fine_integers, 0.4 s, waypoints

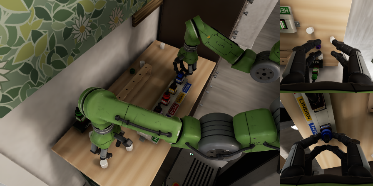R 376 -188 86, 0 0 -100, 97 -25 0, 22, tips 18 -18 145, 18 20 146, -18 5 140, -18 -5 140. L 425 341 140, 0 0 -100, -1 100 0, 28, tips 18 22 147, 18 -22 147, -18 -22 147, -18 22 147. Base. Camera 208 511 763, 32 -53 -78, -84 -54 2
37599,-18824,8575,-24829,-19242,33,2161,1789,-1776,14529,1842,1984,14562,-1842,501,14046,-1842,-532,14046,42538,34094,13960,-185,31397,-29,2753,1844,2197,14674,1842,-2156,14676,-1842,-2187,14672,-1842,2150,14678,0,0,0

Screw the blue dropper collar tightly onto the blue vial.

37638,-18846,8657,-24851,-19187,44,2671,1758,-2093,14587,1842,2318,14611,-1842,781,14124,-1842,-814,14124,42596,37389,13915,-203,31447,-64,2738,1848,2204,14673,1842,-2166,14671,-1842,-2201,14670,-1842,2047,14632,-33,11,0
